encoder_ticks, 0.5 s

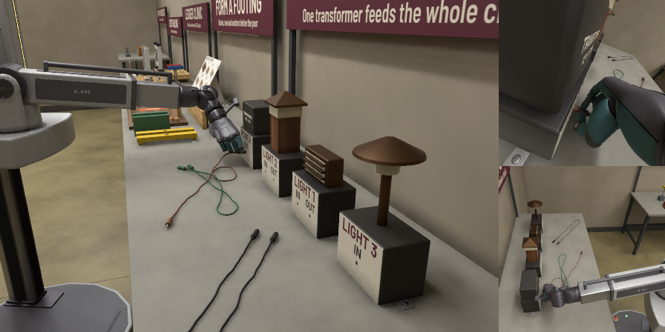R joints -24 82 118 -46 -70 112, 712 156 883, 36 6 -93, 34 -94 7, 0, tips 17 37 105, 19 56 103, 7 32 70, -8 29 64, -17 31 56. Torso joints 639. Base. Camera 876 -1190 1309, -10 94 -33, 100 10 -2
1773,2980,118,1529,1249,3323,0,17,37,105,19,56,103,7,32,70,-8,29,64,-17,31,56,639,0,0,2048

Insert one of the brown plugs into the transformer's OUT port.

1774,2980,124,1530,1249,3322,0,20,60,87,24,37,87,7,33,70,-8,29,63,-16,31,57,639,0,0,2048
